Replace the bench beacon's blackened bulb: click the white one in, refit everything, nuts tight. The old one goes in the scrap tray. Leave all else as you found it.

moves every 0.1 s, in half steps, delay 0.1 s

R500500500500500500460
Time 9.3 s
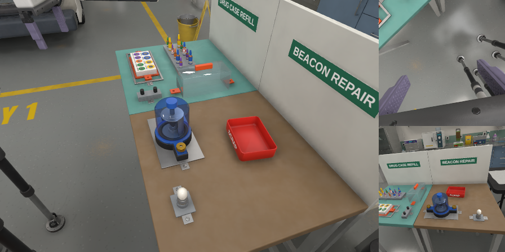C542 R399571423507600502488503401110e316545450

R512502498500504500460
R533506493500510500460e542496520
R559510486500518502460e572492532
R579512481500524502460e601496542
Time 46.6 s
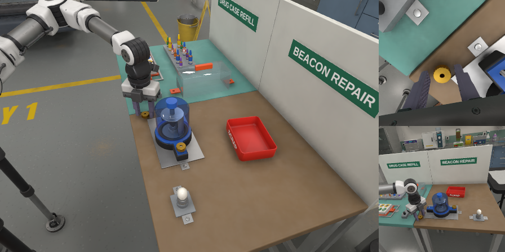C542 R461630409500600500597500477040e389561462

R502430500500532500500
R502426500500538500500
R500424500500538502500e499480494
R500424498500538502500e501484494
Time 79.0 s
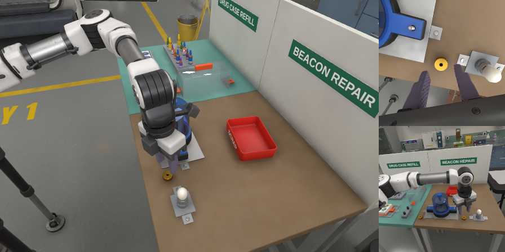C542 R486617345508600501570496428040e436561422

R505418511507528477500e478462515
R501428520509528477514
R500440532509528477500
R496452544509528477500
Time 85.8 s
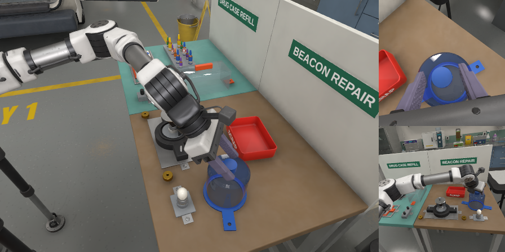C542 R525606334561577483473500404054e439569418

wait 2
R487478504
R474456511500500500482
R455448532500496500500
R440452552500490502500
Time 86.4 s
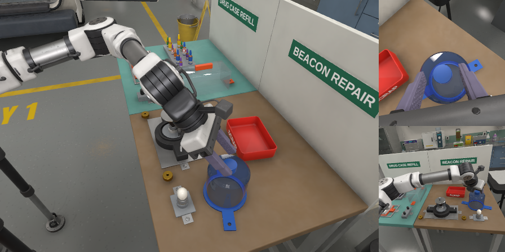C542 R522602335561577483473500404054e438566420

R433466571500484502500
R432480583500482502500
R431490589500482500500
R431494589500482500500
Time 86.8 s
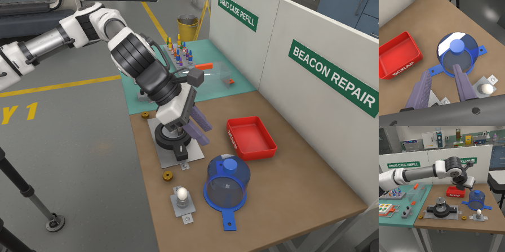C542 R507594352563577490485500401036e425560437

R429500589500482502500
R429508589500484502500
R431514587502486502500
R436516582502488502500
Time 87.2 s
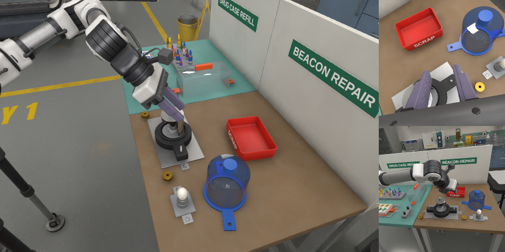C542 R491594371564577498497500400036e409560451

R448514566500490502500
R463512547
R481506524500496500500
hold
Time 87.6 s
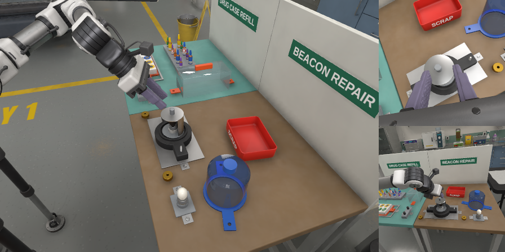C542 R482596382563578501502500400036e399562458

hold
hold
R512512504
R523524505
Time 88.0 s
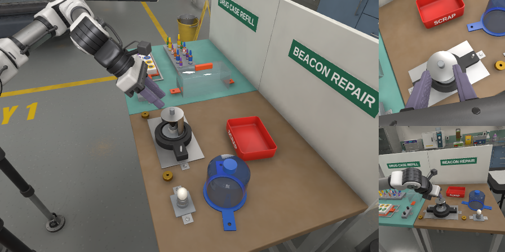C542 R481597383563577502503500400036e398562458

R530534504
R530536502
R526530502
R518522501
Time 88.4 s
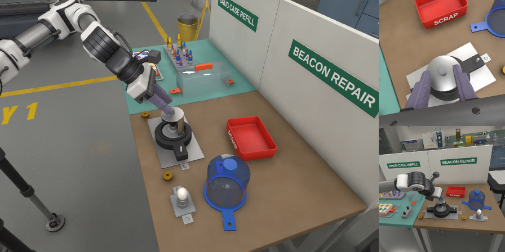C542 R487603384563578502503500400036e401566458

R508512499
hold
hold
R500500500500500500473
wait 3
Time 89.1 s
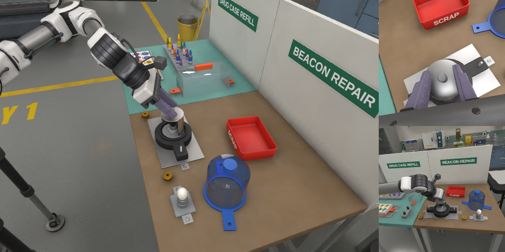C542 R489606384563577502503500400036e402567457

hold
hold
hold
hold
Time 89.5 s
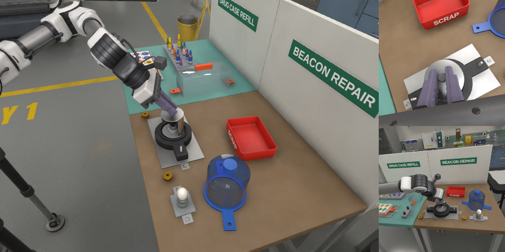C542 R489606384563577502503500400013e402567457

R500500500500500500495
hold
R500500500500500500504
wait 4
R500486500
R500468500
R500454500
R500446500
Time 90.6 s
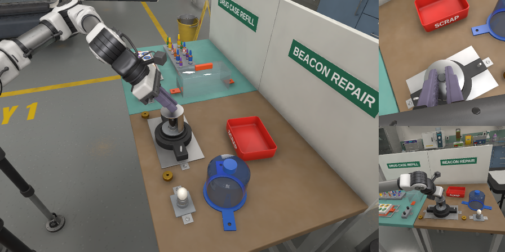C542 R489602384563578502503500400013e402566457

R502434502
R507428507
R533446527500496500500
R562474551500490500500
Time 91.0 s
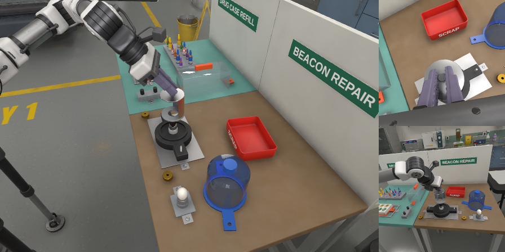C542 R490588385563578502503500400013e402559456

R576504563500488500500
R576524565502488498500
R572546563502490498500
R567562558500490498500
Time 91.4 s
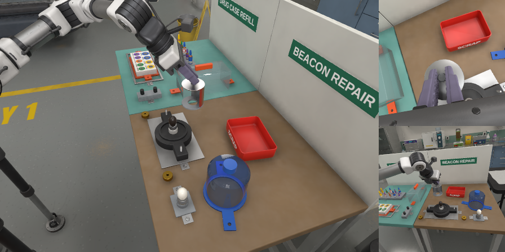C542 R506590399562578508512500401013e405560454

R554576546500492500500
R538582534500494500500
R520572519
R507554507
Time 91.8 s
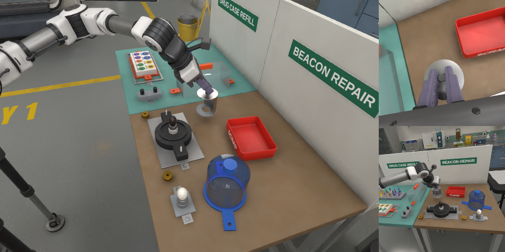C542 R517606408562578511517500402013e408568454

R502528500
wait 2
R498500500
hold
R500506500
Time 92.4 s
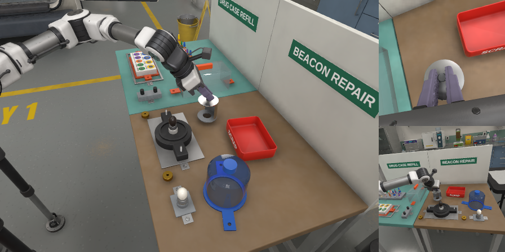C542 R517611408562578511517500402013e408572454

R500512500
R500516500
R500514500500500500523
R500508500
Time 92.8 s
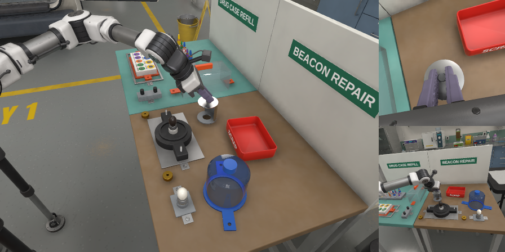C542 R517613408562578511517500402013e408574455

R500504500
hold
hold
hold
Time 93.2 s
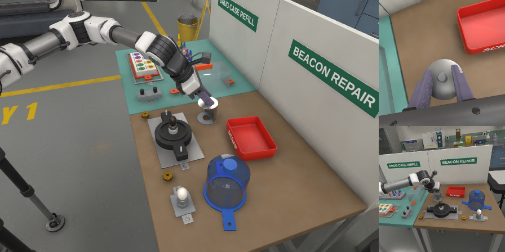C542 R517614408562578511517500402036e408574455

hold
hold
R490482499
R477462495500500500508
R456450484500502500500
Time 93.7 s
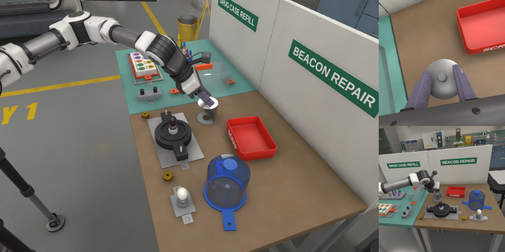C542 R516613408562578511517500402036e408573455

R439454471500504500500
R427470458500508500500
R423488447500510500500
R419502442500510500500
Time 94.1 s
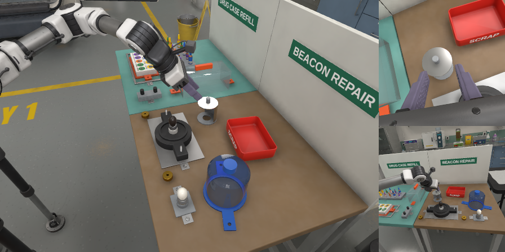C542 R502603401563577508513500401044e401568458

R419508442500510502500
R423512445500510502500
R429514448500508500500
R443514460500506500500
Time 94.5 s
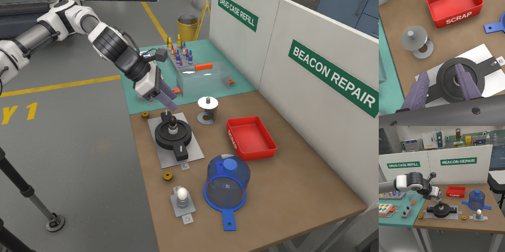C542 R485605388563577504506500400044e397567460

R459510472500504502500
R480506485
hold
hold
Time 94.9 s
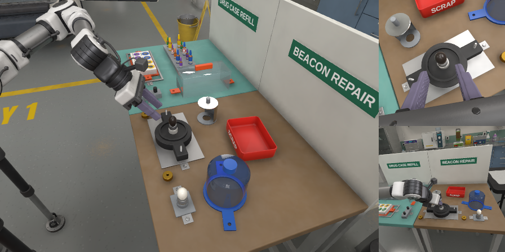C542 R478607383563578503504501400044e397567460

hold
R514518502
R528536502
R540548504
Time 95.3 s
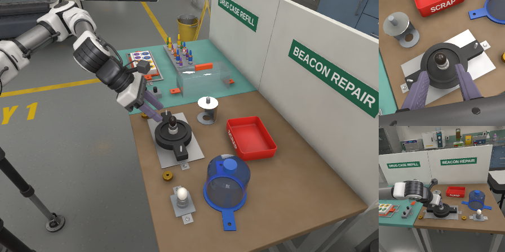C542 R480609384563578503504500400044e398568460

R544552504
R536544503
R524530501
R512514500
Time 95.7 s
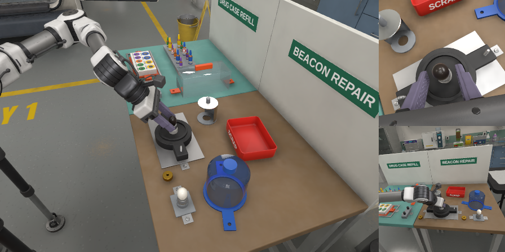C542 R488619384563578503504500400044e402574458

hold
R500500500
R500500500500500500474
hold
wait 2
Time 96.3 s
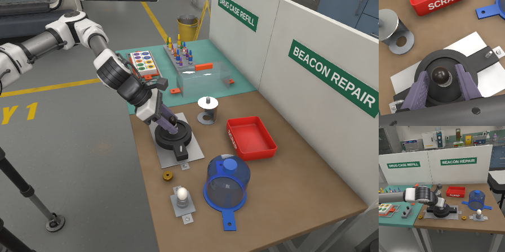C542 R489620384563578502504500400044e403575458

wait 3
R500500500500500500492
hold
hold
R500492500
R500484500
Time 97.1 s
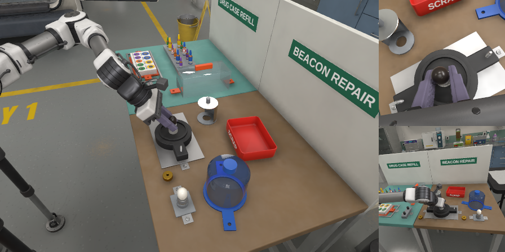C542 R489620384563578502504500400023e403575458

R500474500
R502460500
R510458499
R529460496500502500500
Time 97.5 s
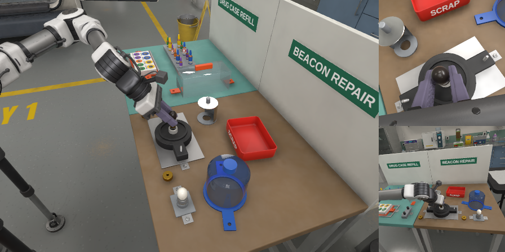C542 R490614384563578502504500400023e403571457

R559474494
R586492492
R598502491
R600504492500502498500
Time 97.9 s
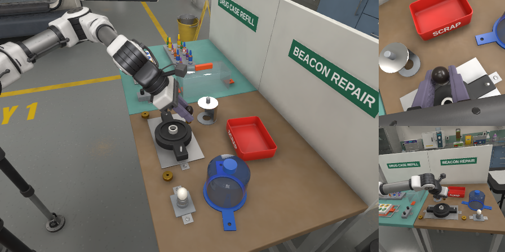C542 R504610383562578502503500400023e410570453

R600504492
R600504492500502498500
R600504490
R598502491500502498500
